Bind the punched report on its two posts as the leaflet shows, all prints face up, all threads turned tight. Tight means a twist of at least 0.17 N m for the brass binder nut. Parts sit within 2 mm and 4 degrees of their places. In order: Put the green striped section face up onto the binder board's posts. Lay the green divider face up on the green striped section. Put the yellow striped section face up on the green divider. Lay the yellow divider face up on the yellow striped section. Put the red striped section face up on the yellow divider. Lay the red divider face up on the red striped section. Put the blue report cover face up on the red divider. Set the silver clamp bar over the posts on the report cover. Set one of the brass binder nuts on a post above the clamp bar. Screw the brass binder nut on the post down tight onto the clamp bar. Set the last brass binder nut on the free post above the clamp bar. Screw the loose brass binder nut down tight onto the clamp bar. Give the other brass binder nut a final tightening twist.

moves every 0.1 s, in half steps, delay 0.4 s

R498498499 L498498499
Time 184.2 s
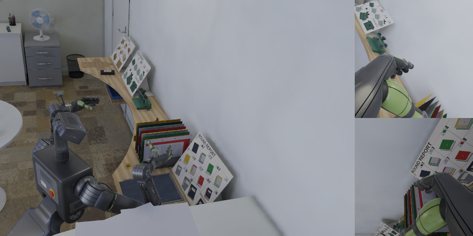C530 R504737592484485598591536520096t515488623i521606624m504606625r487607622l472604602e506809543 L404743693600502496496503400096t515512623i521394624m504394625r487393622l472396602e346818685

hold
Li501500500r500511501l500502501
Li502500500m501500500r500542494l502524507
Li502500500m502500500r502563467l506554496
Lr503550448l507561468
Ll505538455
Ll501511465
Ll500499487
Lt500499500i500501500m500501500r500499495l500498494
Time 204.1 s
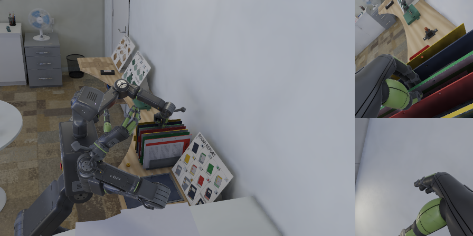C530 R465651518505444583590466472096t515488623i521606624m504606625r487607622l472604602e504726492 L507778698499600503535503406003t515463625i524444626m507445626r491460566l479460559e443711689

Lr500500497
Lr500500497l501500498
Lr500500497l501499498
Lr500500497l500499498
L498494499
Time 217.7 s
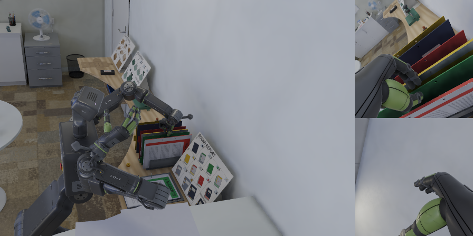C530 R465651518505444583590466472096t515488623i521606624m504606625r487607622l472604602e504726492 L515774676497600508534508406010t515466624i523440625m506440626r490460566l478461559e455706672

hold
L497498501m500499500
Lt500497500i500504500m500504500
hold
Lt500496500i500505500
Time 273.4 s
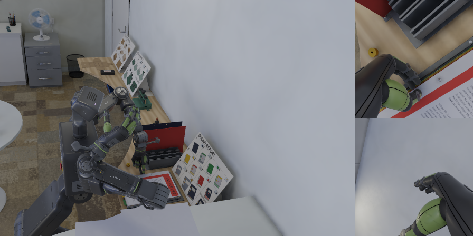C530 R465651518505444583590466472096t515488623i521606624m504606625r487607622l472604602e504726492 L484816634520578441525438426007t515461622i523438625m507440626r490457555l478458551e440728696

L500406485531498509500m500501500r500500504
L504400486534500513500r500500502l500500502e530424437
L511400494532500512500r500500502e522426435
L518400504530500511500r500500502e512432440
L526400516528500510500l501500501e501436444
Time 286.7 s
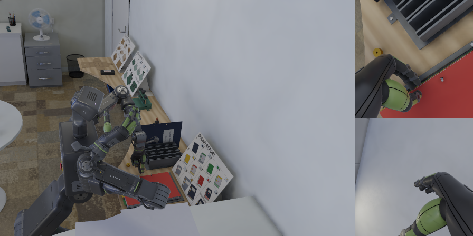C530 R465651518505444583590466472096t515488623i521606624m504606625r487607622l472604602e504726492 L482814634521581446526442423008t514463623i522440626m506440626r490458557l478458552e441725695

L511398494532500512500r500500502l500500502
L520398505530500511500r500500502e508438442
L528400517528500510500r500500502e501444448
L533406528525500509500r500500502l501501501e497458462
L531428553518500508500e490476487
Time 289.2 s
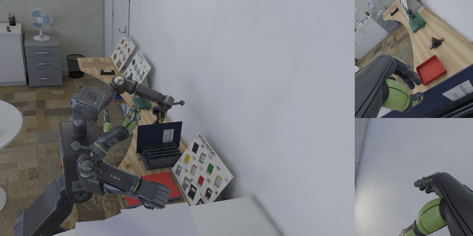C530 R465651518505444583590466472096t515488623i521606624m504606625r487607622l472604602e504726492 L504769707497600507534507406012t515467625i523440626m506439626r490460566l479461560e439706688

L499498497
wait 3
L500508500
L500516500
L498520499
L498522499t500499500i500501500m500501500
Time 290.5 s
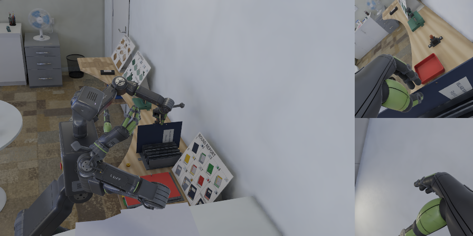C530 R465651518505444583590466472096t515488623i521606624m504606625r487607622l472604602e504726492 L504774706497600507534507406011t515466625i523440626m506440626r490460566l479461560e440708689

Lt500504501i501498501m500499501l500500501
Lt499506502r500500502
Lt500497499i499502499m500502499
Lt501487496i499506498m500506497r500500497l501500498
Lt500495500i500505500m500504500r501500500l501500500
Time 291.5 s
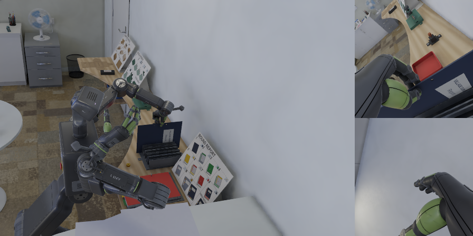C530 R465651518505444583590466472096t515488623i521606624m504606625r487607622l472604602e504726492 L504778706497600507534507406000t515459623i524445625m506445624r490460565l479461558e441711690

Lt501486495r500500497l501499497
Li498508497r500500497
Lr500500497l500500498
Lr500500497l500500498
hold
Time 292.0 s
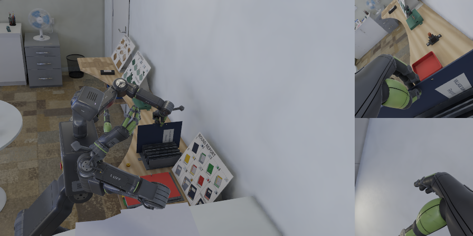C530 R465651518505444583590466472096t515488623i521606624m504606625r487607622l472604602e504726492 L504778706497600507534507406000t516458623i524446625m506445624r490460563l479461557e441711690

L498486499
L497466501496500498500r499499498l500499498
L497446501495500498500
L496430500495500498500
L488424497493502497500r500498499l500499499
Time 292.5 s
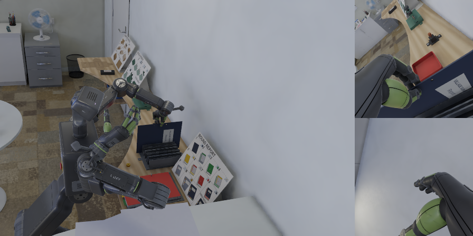C530 R465651518505444583590466472096t515488623i521606624m504606625r487607622l472604602e504726492 L504778706497600507534507406000t515459623i523446625m506446624r491460558l479460553e441711690

L477428492493502497500
L455446482495500498500
L430468471494500499500
L411484464494500499500
L403492461494500499500e422494528
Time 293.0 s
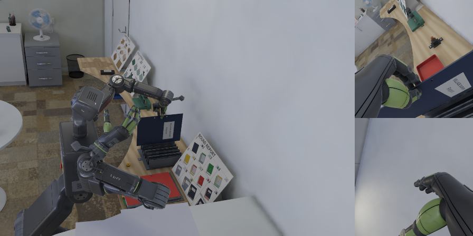C530 R465651518505444583590466472096t515488623i521606624m504606625r487607622l472604602e504726492 L503761706500600501534501406000t515459624i523446625m506446624r490458556l478459551e436706690

L407494458492500499500
L413496450490498498500
L439504435486500496500
L479512420478500495500
L506518408473500492500e513496495
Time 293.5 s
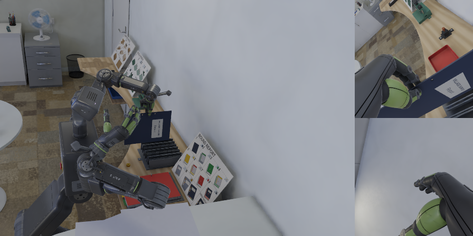C530 R465651518505444583590466472096t515488623i521606624m504606625r487607622l472604602e504726492 L482755696502600496534495406000t515459624i523446625m506446624r490458556l478458551e419702696

L518522405471500491500e521494492
L520522406469500491500e526498492
L520524406469500491500e529500493
L522524407472500490500e532500492
L524526408474500490500e538502489
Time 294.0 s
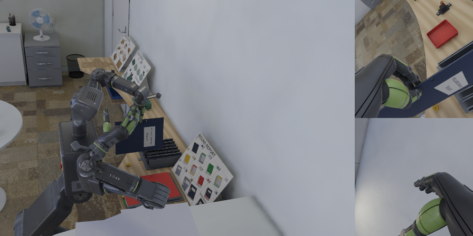C530 R465651518505444583590466472096t515488623i521606624m504606625r487607622l472604602e504726492 L474758675508597478533477408000t515459624i523446625m505446624r490458556l478458551e411703699

L527526409475500491500e543504487
L532526409477500492500e549504483
L532528409477500492500e553504480
L532528409477500492500t501484493r500499500e554508478
L530528415479500493500e552510477
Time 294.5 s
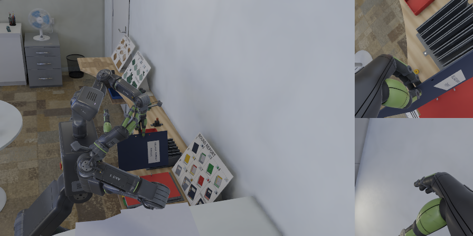C530 R465651518505444583590466472096t515488623i521606624m504606625r487607622l472604602e504726492 L481764649517588455530452418000t515459624i523446625m505446624r490458556l478458551e420702696

L528526423480500491500e547512477
L522518437484500493500
L515512456489500495500
L509506475493500497500
L501502492
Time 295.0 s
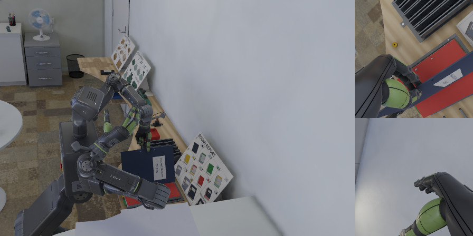C530 R465651518505444583590466472096t515488623i521606624m504606625r487607622l472604602e504726492 L489772624522576439526435428000t515459624i523446625m505446624r490457556l478458551e434703690

hold
L497498501
hold
L499504497
L502514490499500497500
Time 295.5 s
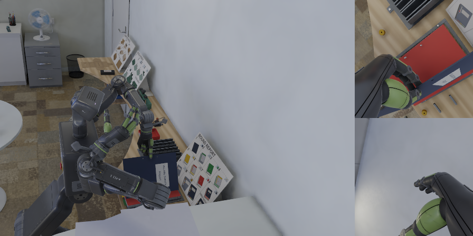C530 R465651518505444583590466472096t515488623i521606624m504606625r487607622l472604602e504726492 L493774615524571434524430433000t515459624i523446625m505446624r490457556l478458551e441705687

L504522486
L502526490501500498500
L498530505
L489532526
L483536538
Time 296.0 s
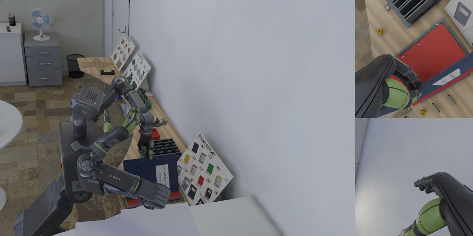C530 R465651518505444583590466472096t515488623i521606624m504606625r487607622l472604602e504726492 L494777614525570434523429434000t515459624i523446625m505446624r490457556l478458551e442706686

L482538540e481518522
L484542537
L487544534
L487546529
L488548527501498498500
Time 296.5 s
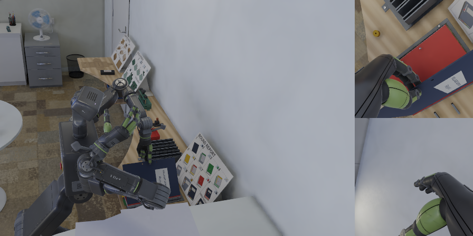C530 R465651518505444583590466472096t515488623i521606624m504606625r487607622l472604602e504726492 L492786618525571434523429433000t515459623i523446625m505446624r490457556l478458551e442710689

L489550524
L490552522
L493546516e502518505
L492538512t501486495i498509496
L495522506
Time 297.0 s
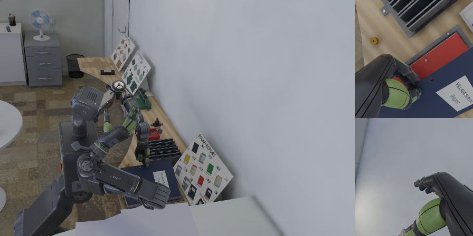C530 R465651518505444583590466472096t515488623i521606624m504606625r487607622l472604602e504726492 L489799627526570434523429434000t515458623i523446625m506446624r490457556l478458551e438717695

L497508503
L497500501502500501500
hold
hold
L498508505
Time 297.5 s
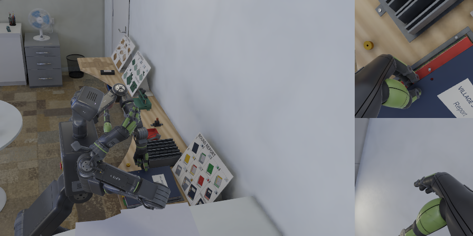C530 R465651518505444583590466472096t515488623i521606624m504606625r487607622l472604602e504726492 L487810630526570434523429434000t515458623i524445625m506445625r490457556l478458551e438723696

L496520509t501487495i498511496m500510495
L495524511
L494520508e497522507
L496510505
hold
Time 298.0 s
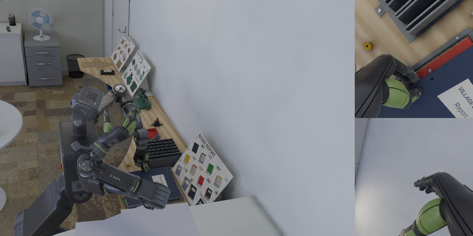C530 R465651518505444583590466472096t515488623i521606624m504606625r487607622l472604602e504726492 L487811630526571434523429433000t515458623i524445625m506445625r490457556l478458551e439723696

hold
L497500501
L497504501
L497506501
L497506501
L498506499
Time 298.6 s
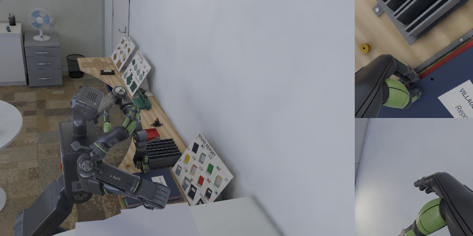C530 R465651518505444583590466472096t515488623i521606624m504606625r487607622l472604602e504726492 L487815632526570434523429434000t515458623i524444626m506445625r490457556l478458551e438727698

L498508499
L498508499
L498508499t501487495i497513494
L498506499
L498502499503500499500
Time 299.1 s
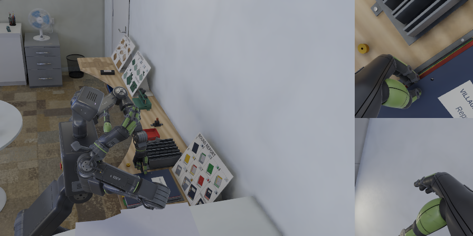C530 R465651518505444583590466472096t515488623i521606624m504606625r487607622l472604602e504726492 L487817632526570434523429434000t515458623i524443626m506445625r490457556l478458551e438728697

hold
hold
Lt501490497i498509497m499507496
Lt500497499i499503499m500502499
Lt500501500i500499500m500499500
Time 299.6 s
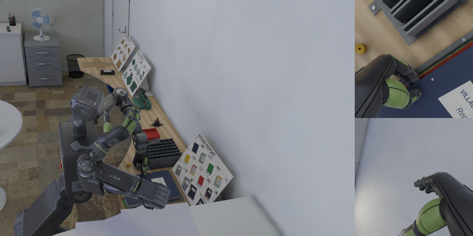C530 R465651518505444583590466472096t515488623i521606624m504606625r487607622l472604602e504726492 L487819632526570434523429434000t515458623i524444625m506445625r490457556l478458551e439729697

Lt500503500i500497500m500497500
Lt500504500i500497500m500496500
hold
Lm500496500
Lt500501500i500497500
Lm500495501
L494498504502500501500i501496500m501495502
L489494506505500502500m501494502e497502503
L485494509509500504500m501495502e496506505
L484494511512500503500i500499501e499502502
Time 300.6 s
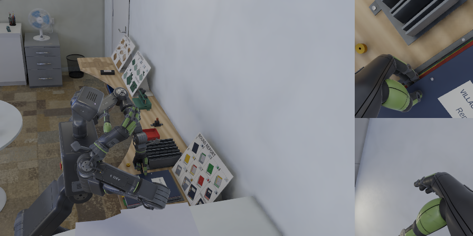C530 R465651518505444583590466472096t515488623i521606624m504606625r487607622l472604602e504726492 L487819631526571434523429433006t515463623i524441625m506443624r490457556l478458551e439729697

L484492511514500504500i500501501e503494499
L485488509513500506500t500504500i500499500m499498499r500501502l500501501e508486493
L486478507515500507500t500505501i499499500r500500504l500502505
L490468508520500509500t500508501i499495500m499496500r500501504l500501504
L492462507529500513500t500507501m500496500r500502506l501502504
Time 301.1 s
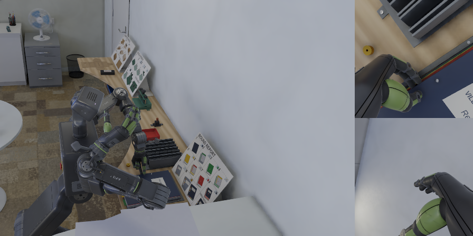C530 R465651518505444583590466472096t515488623i521606624m504606625r487607622l472604602e504726492 L484818633525576439525435429011t515463623i525437625m507437626r490457556l478458551e439729697

L495458506538500517500t500507501i500495500m500496500r500502505l501501504
L499460502543500517500t500506500i500496500m500496500r500501504l501501504
L499468497541500516500t500505500i500496500m500496500
L499476497532500512500i500497500r500500502
L498484499523498508500t500502500
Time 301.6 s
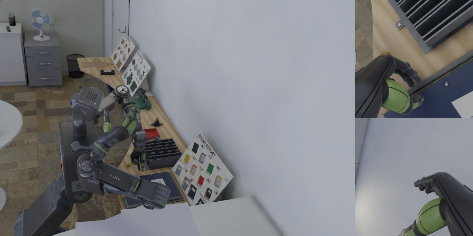C530 R465651518505444583590466472096t515488623i521606624m504606625r487607622l472604602e504726492 L481812637518587455529451418022t515471624i524434626m506433626r490459561l478460555e444722692

L497492501512498503500
hold
L497498503
hold
hold
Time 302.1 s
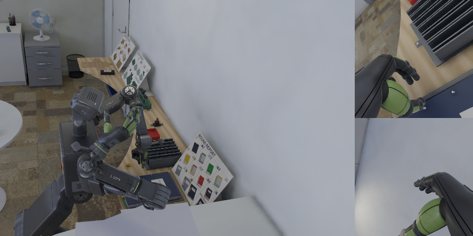C530 R465651518505444583590466472096t515488623i521606624m504606625r487607622l472604602e504726492 L481805638505599486534485407034t515477624i524428626m506428625r490460566l479461559e457715677

hold
Lt500501500i500498500
Lt500508502i499490502m499509495
Lt500520501i496479501m499524477
Lt501528499i494473498m500525462
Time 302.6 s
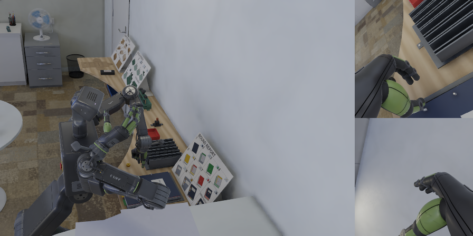C530 R465651518505444583590466472096t515488623i521606624m504606625r487607622l472604602e504726492 L481805638505599487534486407034t515478624i524428626m506428625r490460566l479461559e457714676

Lt500526497i493478496m500515462
Lt500516497i496487497m500505477
Li497495499m501501488
Lm501501494
Lm501500496
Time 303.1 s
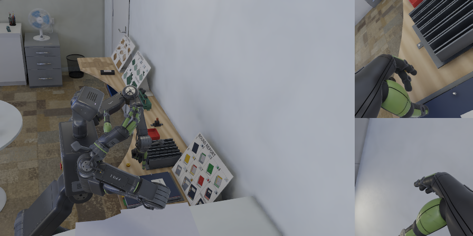C530 R465651518505444583590466472096t515488623i521606624m504606625r487607622l472604602e504726492 L481805638505599487534486407052t515496626i520407627m505452602r490460566l479461559e457714676

L500498500500502500500t500492501i500504501m500500498
L512498488500512500500t500484500i500512501
L530498472503522499500t500484498i500512501
L554498454504534500500t500487492i500509499
L568498441504546500500t501487484i500509489e539520447
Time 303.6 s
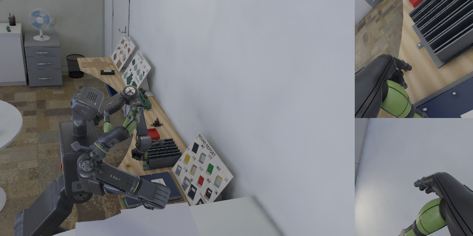C530 R465651518505444583590466472096t515488623i521606624m504606625r487607622l472604602e504726492 L481805638505599487534486407071t515512623i515395624m506456575r490460566l479461559e457714676

L577498431503552497500t501490486i500511483e538524445
L579498430504554495500t501489490i501510484
L582498429504556495500t501490497i502510492
L582498429503556497500t500498499i500501498
L583496428503556497500t500497499i501504499m500500499r500500499e523530449
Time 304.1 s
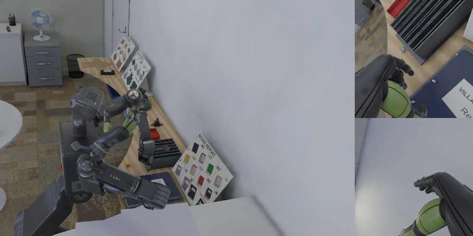C530 R465651518505444583590466472096t515488623i521606624m504606625r487607622l472604602e504726492 L492804628502599489509489401039t516489616i515413623m506456574r490460566l479461559e464717667

L583496428504556495500t500499500i501505500m500501500r499500500e523558464
L582498429504558495500i500505500m500500501e520568470
L581498431504558495500t500499500i500503500m500500501e516564463
L582498429504558495500i500502499m500499500e514568460
L580498429503558497500t500495498i501506498m500500497r500500498l500499498e511566457
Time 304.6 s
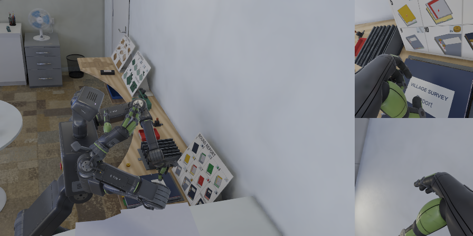C530 R465651518505444583590466472096t515488623i521606624m504606625r487607622l472604602e504726492 L515804608499600493458493410023t517479606i516425608m506456574r490460566l479461559e472722650

L578500434503554497500t500501500i500501500m500500499r501500500l500499500e502562451
L571504440502550496500t500500501m500500501l500500501e503560444
L555508457502536496500i499497501r500500501e499540449
L532516473502520496500m500500501
L517504486
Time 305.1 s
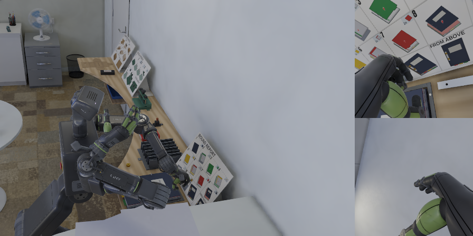C530 R465651518505444583590466472096t515488623i521606624m504606625r487607622l472604602e504725492 L539804588498600498417497445016t517476606i517432607m506456574r490460566l479461559e476740639

hold
L499498502
hold
hold
hold
